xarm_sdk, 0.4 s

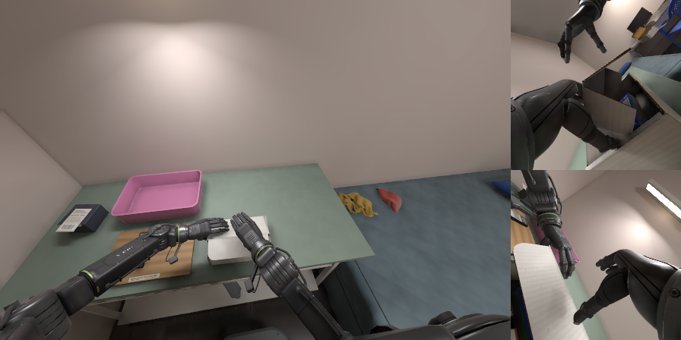R 414 -9 214, 60 9 -80, 65 52 55, 81, tips 13 -11 103, 18 88 104, 3 89 105, -11 90 103, -24 88 86. L 473 88 114, 23 -58 -78, 1 80 -60, 81, tips 13 6 103, 18 -90 104, 3 -90 105, -10 -90 102, -24 -88 86. Base. Head -9 43. Camera 133 -11 757, 72 -11 -68, -15 -99 0
right.set_servo_cartesian([414.4, -9.3, 214.1, 145.3, 14.5, 118.8])
right.set_gripper_position(850)
right.move_thumb(12.9, -10.8, 103.0)
right.move_index(17.8, 88.4, 104.5)
right.move_middle(3.3, 89.4, 105.0)
right.move_ring(-10.6, 89.5, 102.5)
right.move_little(-23.6, 87.9, 85.7)
left.set_servo_cartesian([473.4, 88.1, 114.2, -142.5, 11.1, -172.6])
left.set_gripper_position(850)
left.move_thumb(13.2, 6.0, 102.9)
left.move_index(17.8, -89.8, 103.6)
left.move_middle(3.4, -89.8, 105.3)
left.move_ring(-10.4, -90.0, 101.7)
left.move_little(-23.7, -88.1, 85.6)
base.move(0.0, 0.0, 0.0)
head.move(-8.6, 42.9)

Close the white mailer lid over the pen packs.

right.set_servo_cartesian([415.5, 37.2, 208.8, 145.3, 15.5, 109.0])
right.set_gripper_position(845)
right.move_index(17.8, 89.4, 104.4)
right.move_middle(3.3, 88.9, 104.9)
right.move_ring(-10.6, 89.7, 102.5)
right.move_little(-23.7, 87.8, 85.8)
left.set_servo_cartesian([473.7, 88.1, 111.9, -142.1, 11.2, -172.7])
left.move_thumb(13.9, 6.4, 102.9)
left.move_index(18.8, -83.9, 105.6)
left.move_middle(3.4, -89.9, 105.3)
left.move_ring(-10.4, -90.1, 101.7)
left.move_little(-23.6, -87.5, 86.0)
base.move(0.0, -0.1, 0.0)
